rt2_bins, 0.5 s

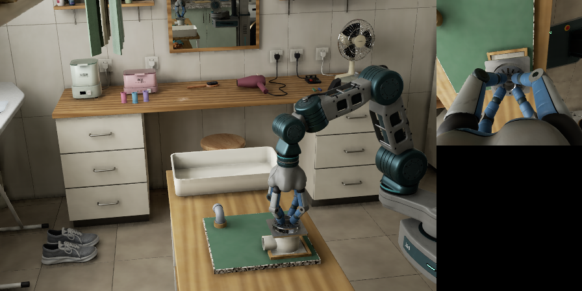R 503 -126 937, 0 0 -100, -50 86 0, 23, tips 0 -20 157, 20 0 157, 0 23 157, -23 0 157. Base. Camera 1031 1135 1675, -24 -90 -36, -96 26 -3

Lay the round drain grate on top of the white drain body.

0 127 129 117 128 128 128 241 128 125 130 132 128 130 128 132 130 123 128 130 128 128 128
